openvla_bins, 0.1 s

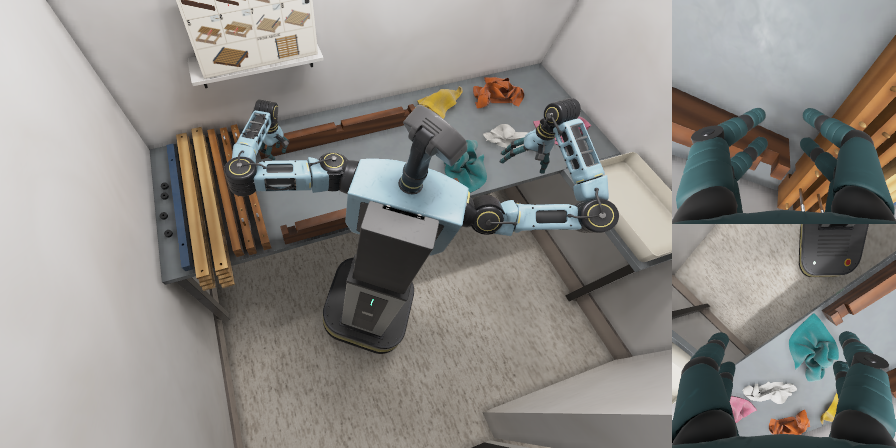R 636 -214 1182, -2 47 88, -95 -28 13, 112, tips 19 -66 131, 19 66 131, -19 66 131, -19 -66 131. L -245 -293 1409, -1 47 88, -70 63 -34, 38, tips 19 27 131, 19 -27 131, -19 -27 131, -19 27 131. Base. Camera 1245, 2 -47 -88

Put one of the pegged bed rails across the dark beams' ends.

128 128 128 128 128 128 255 128 128 128 128 128 128 128 128 128 128 128 128 113 138 127 127 134 141 88 128 128 128 128 128 128 128 128 128 128 128 128 128 128 128
